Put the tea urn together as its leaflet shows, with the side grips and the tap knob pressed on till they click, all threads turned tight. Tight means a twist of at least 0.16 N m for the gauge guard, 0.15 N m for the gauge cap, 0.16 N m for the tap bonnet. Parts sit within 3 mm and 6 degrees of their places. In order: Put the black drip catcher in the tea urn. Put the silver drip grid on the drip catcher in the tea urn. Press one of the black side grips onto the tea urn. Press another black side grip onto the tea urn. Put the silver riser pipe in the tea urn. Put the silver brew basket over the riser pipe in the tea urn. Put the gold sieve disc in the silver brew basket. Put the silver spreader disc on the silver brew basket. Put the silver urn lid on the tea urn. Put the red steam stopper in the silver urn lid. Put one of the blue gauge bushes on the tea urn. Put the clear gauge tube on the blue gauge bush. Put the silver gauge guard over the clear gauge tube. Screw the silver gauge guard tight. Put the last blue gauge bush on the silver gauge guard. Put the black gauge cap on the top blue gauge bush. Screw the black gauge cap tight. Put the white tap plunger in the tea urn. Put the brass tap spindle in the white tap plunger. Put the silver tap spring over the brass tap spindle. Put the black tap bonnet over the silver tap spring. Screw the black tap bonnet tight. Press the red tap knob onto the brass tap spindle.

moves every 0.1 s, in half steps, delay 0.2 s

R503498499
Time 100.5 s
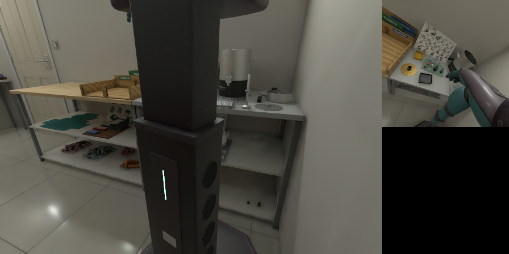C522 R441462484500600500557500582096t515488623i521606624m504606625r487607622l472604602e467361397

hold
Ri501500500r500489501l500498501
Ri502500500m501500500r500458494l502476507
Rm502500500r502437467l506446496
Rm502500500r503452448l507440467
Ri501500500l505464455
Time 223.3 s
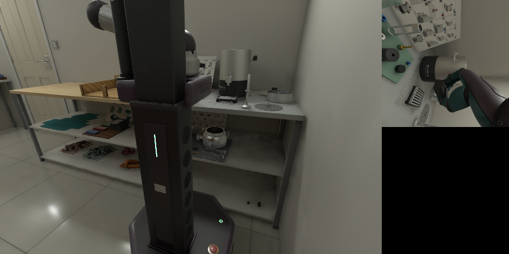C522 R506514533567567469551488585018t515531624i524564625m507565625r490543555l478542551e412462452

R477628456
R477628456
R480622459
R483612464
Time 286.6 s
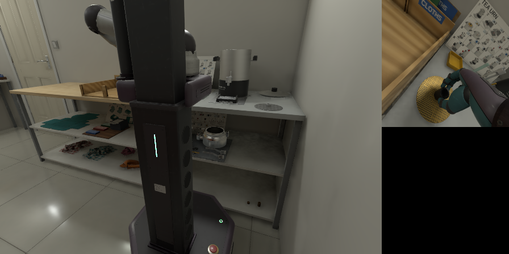C522 R432558554500600500536500593024t515527624i524566625m506566625r491540561l479540555e410466450

R503470499
R517444500i498491498r499501498l500501498
R542422502
R566406504
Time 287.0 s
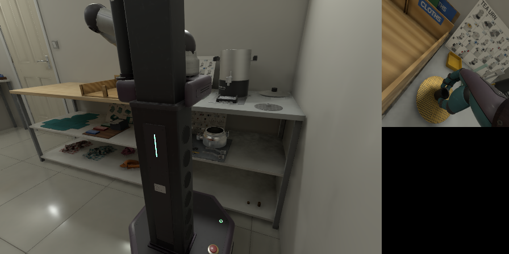C522 R433555555500600500536500593024t515527624i524565625m506566625r491540558l479540553e410465450

R584396508r500502499l500501499
R595394508e547420512
R599392507e549424511
R599392507e552428510
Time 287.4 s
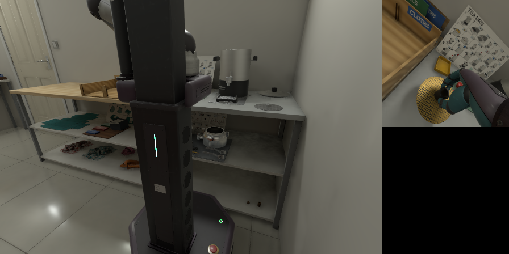C522 R443540556500600500536500593024t515527624i523565626m506566625r490542556l478542551e415453450

R599392507e556430509
R599394507e556434509
R601394508e556440509
R599394507e556444509
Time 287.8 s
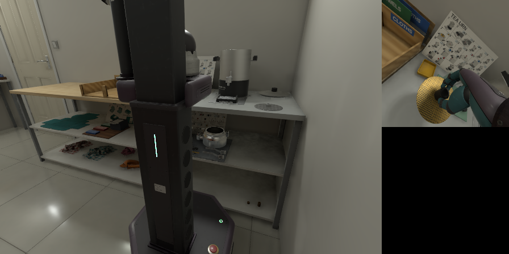C522 R459523557500600500536500593024t515527624i523565626m506566625r490542556l478542551e424441452

R600392510e556450509
R599392509e556454511
R601392508e556458511
R602394506e557460513
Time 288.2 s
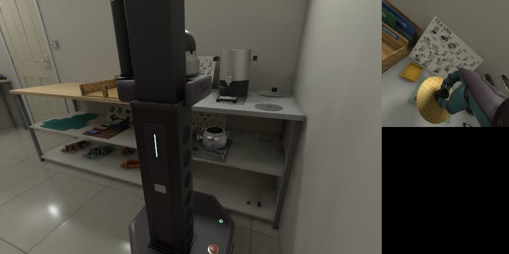C522 R475506559500600500536500593024t515527624i523565626m506566625r490542556l478542551e434431454

R606398507e559464519
R611406509e564468524
R618416509e565472531
R626428510e569478539
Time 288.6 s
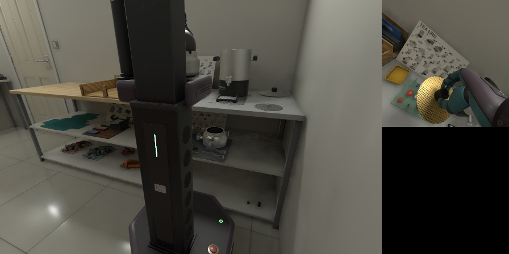C522 R491489561500600500536500593024t515527624i523565626m506566625r490542556l478542551e443424456

R632442510e571484546
R638458510502500501500e575490552
R640474511e578496557
R643486510e580504562
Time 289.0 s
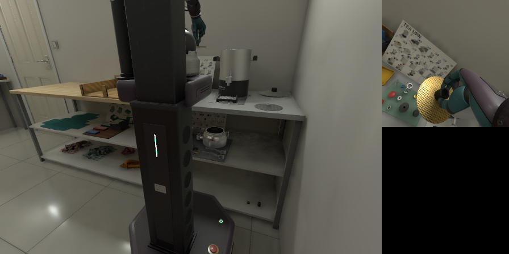C522 R512478563500600499536501593024t515527624i523565626m506566625r490542556l478542551e454420462

R645496510e581510566
R645502510e584518568
R645504510e591522568
R645504510e596528565
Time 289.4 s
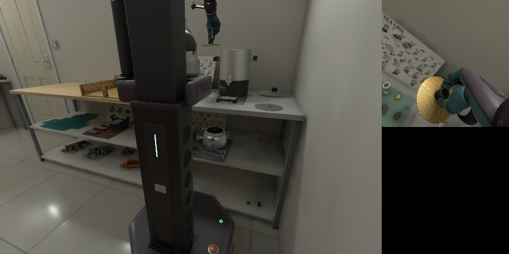C522 R535476566499600500536501593024t515527624i523565626m506566625r490542556l478542551e467420472

R645504510e601534563
R641506509e602540559
R633512508
R604520507
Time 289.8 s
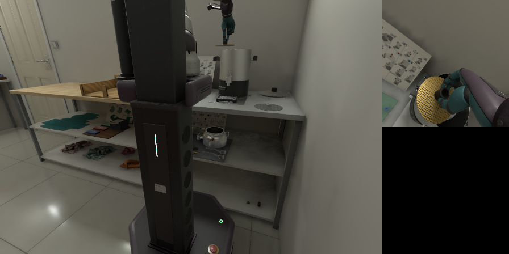C522 R558476568499600500536500593024t515527624i523565626m506566625r490542556l478542551e482424483

R564530503
R530528500
R510520497
hold
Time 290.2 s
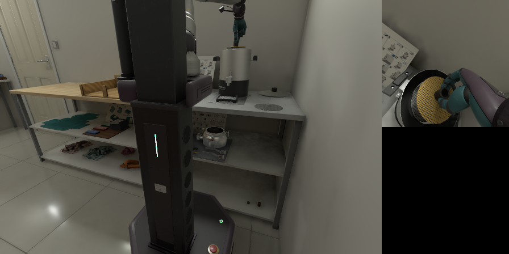C522 R574480570499600500536500593024t515527624i523565626m506566625r490542556l478542551e496430490

hold
hold
hold
hold
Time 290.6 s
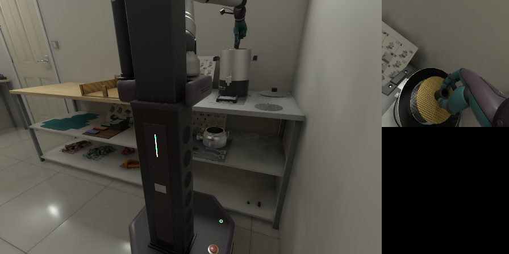C522 R575482570499600500536500593024t515527624i523565626m506566625r490542556l478542551e497431491

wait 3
R499498497
hold
hold
R499508496501500503500
R498518495502500505500
R499526496
R499530497503500503500
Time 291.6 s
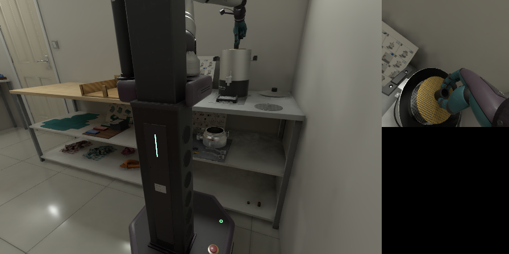C522 R574483570499600500536500593024t515527624i523565626m506566625r490542556l478542551e497431491

R501536498
R501540498
R501536498
R501528496
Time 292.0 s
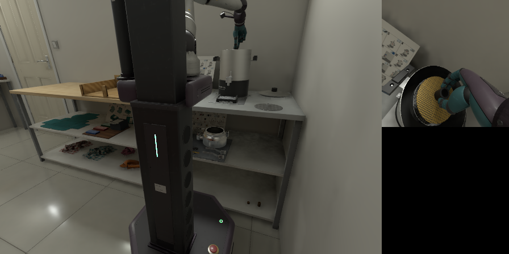C522 R574488570497600502536499593024t515527624i523565626m506566625r490542556l478542551e497431491

R499516497
R499508497
R499502497
hold
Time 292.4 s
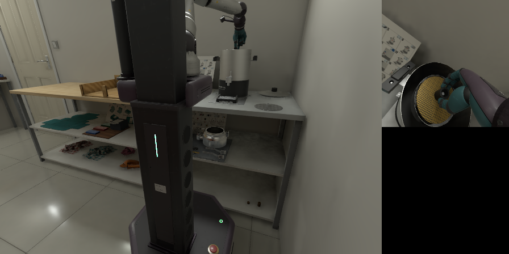C522 R574493570497600502536499593024t515527624i523565626m506566625r490542556l478542551e497431491

hold
hold
R501512498e497508509
R501528498
R499548497
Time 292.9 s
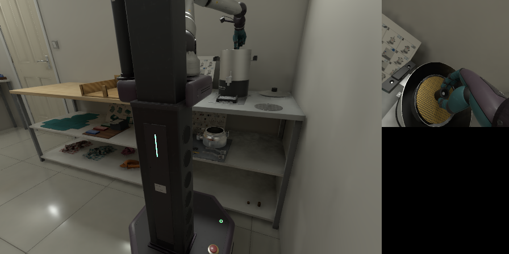C522 R574493570497600502536499593024t515527624i523565626m506566625r490542556l478542551e497431491

R499556497
R499552497
R501540498
hold
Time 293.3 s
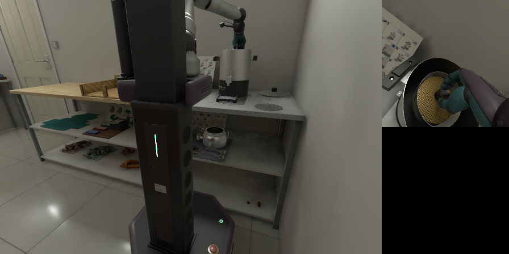C522 R574501570497600502536499593024t515527624i523565626m506566625r490542556l478542551e497433493

R501510498
hold
hold
hold
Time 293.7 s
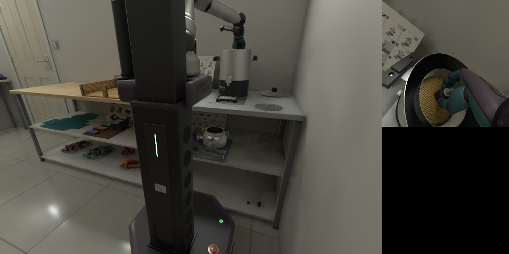C522 R574505570497600502536499593024t515527624i523565626m506566625r490542556l478542551e497434494

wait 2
Rt500508498i499495499m500496499
Rt500499500i500499500m500499500
Rt500498500i500502500m500502500
Rt500497500i500504500m500504500
Rt500492500i500511500m500509500r500499502l500499501
Ri500509500m500508500r500497503l501497503
Rt500496500i500505500r500499506l500499504
Rr500499504l500499503
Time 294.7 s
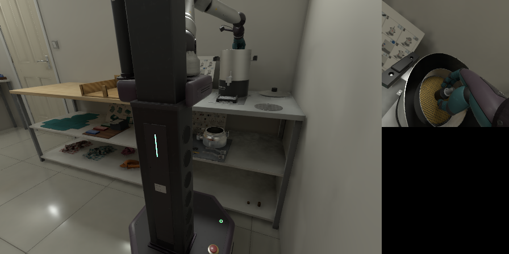C522 R574505570497600502536499593034t515522624i523571626m506571625r490542556l478542551e497434494

R499490497r500500503l500501504
R499476497r500500502
R501458498r500500502l500500502
R501440498r500500502l500500501e496494494
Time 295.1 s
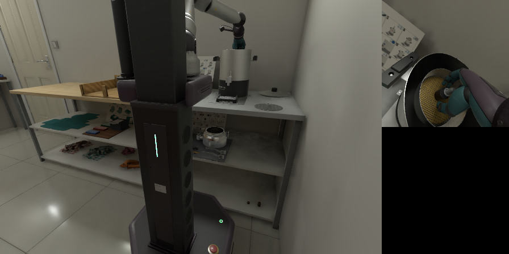C522 R574505570497600502536499593043t514518624i523576626m506576625r490540562l478540556e497434494

R501430498r500500502
R499424497r500500502l501500501
R499428497l501499502
R501440496
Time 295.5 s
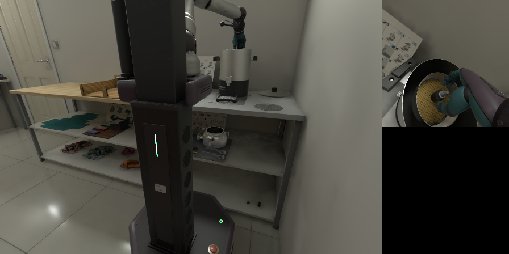C522 R574497570497600502536499593043t514518624i523576626m506576625r490540565l478540558e497432492

R501458496
hold
hold
hold
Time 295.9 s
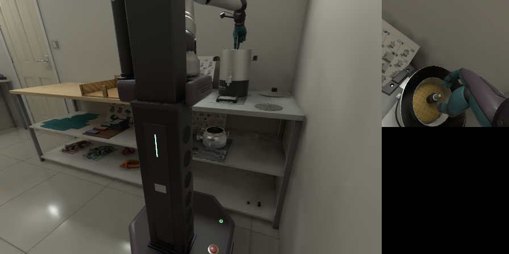C522 R574487570497600502536499593043t514518624i523576626m506576625r490540566l479539560e497431491

hold
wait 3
R507496481t501503500i500497500m500499500
R514492460t501508499i500495499m500496499r500500499l500500498
R525488428t500503500i500497500m500498500r499500500l500500499e498476474
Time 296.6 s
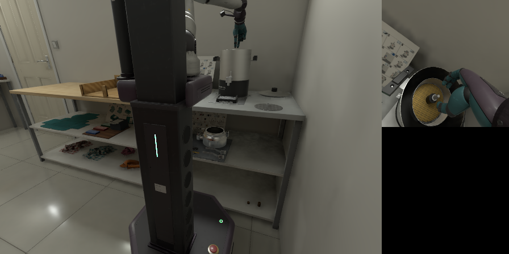C522 R574485570497600502536499593043t514518624i523576626m506576625r490540566l479539560e497430490

R532484401t500508499i500495499m500496499r500500498l500500499
R539482382498500499500t500497501i500501500m500500501r500500501l500500501
R542484373
R544492369
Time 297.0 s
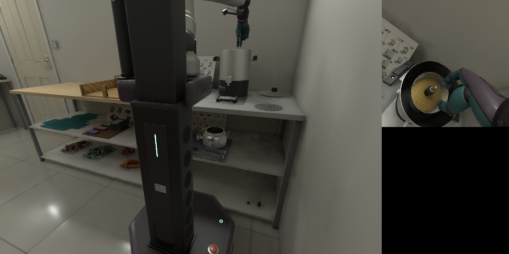C522 R577484561497600502536499593033t515524624i523571625m506573625r490540565l479539559e497427487

R544504369e512468453
R543524371e516476461
R541544377499500497500e519484469
R538566386e525490477
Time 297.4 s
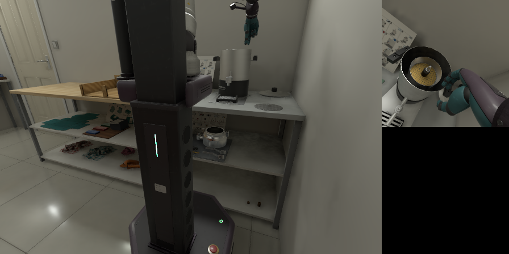C522 R584482540498600501536500593038t515520625i523573625m506573626r490540566l478539560e499420478

R532582397e532498488
R528598408e539506499
R526608418e544512507
R524614424e551520511
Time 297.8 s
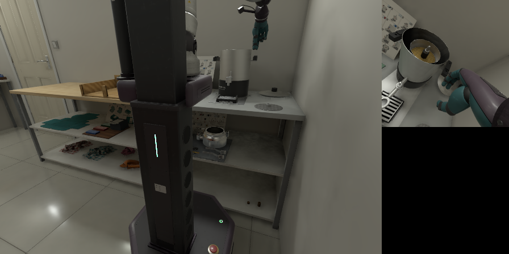C522 R591492522498600501536499593038t515520625i523573625m506573626r490540566l478539560e502418473

R523616428e556524515
R523618428499500497500e562530517
R523618428e568534517
R523618428e573540517
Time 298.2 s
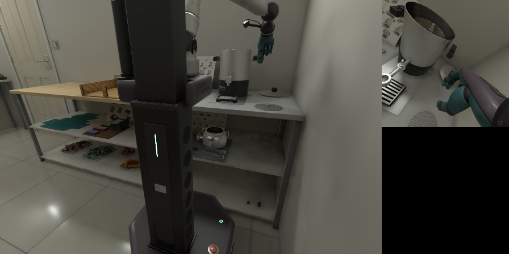C522 R595510509498600501536500593038t515520625i523573625m506573626r490540566l478539560e510420475

R521618427e579546515
R521618427e583552512
R521616429e584558508
R521610433e583560506
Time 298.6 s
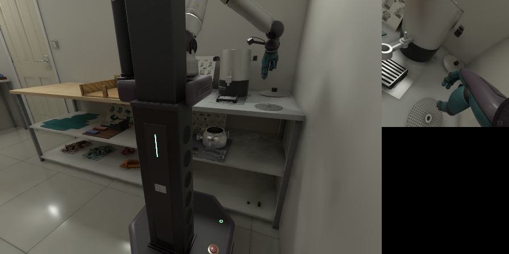C522 R599530498499600500536500593038t515520625i523573625m506573626r490540566l478539560e522427478

R518602443e575560503
R512582460499500497500
R506560477
R501534490
